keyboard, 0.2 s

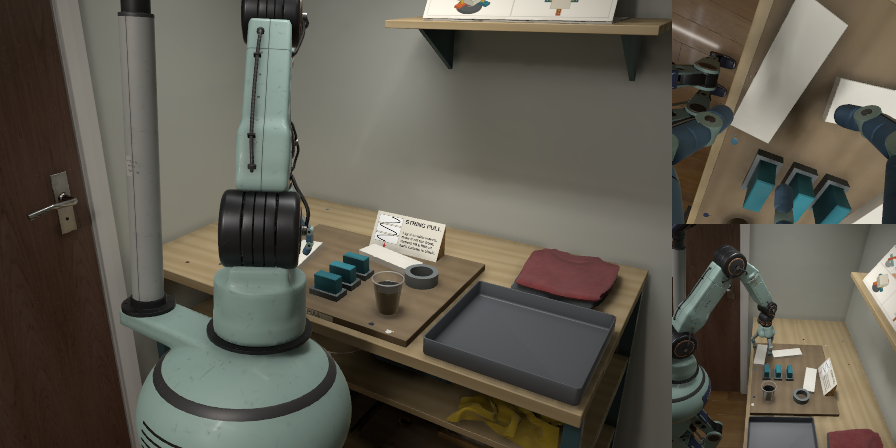R -135 577 1292, 1 100 0, 64 0 77, 93, tips 0 -55 147, 47 27 147, -47 27 146. Base. Camera 1489, -1 37 93, 100 2 0

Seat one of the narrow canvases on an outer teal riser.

> a24 r3 w10 e1
